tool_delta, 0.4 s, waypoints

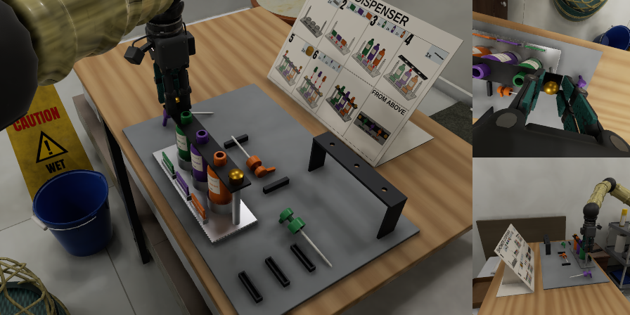R -128 497 699, 0 100 0, -45 0 89, 33. Camera 653, 0 69 73, 100 0 0

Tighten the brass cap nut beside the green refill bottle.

R500500501500500401500
